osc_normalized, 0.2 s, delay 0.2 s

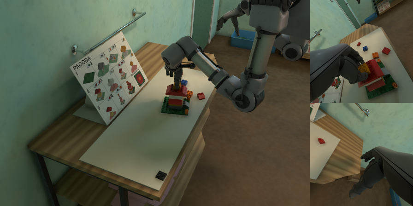R 401 -303 993, 1 -10 -100, 100 1 1, 96, tips 15 -12 123, 26 105 124, 5 106 125, -16 106 122, -40 102 103. L 380 188 898, -2 -3 -100, -53 85 -2, 26, tips 15 -25 124, 22 -66 126, 5 -66 125, -12 -43 56, -28 -40 51. Base. Camera -239 1089 1583, 52 -62 -59, -77 -64 0

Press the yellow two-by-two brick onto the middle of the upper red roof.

[0.000, 0.000, 0.000, 0.000, 0.000, 0.000, -1.00, 0.000, 0.000, 0.000, 0.000, 0.000, 0.000, 0.000, 0.000, 0.000, 0.000, 0.000, 0.000, 0.000, 0.000, 0.000, 0.000, 0.000, 0.000, 0.000, 0.000, 0.000, 0.77, 0.000, 0.000, 0.000, 0.000, 0.000, 0.000, 0.000, 0.000, 0.000, 0.000, 0.000, 0.000, 0.000, 0.000, 0.000, 0.000, 0.000, 0.000]
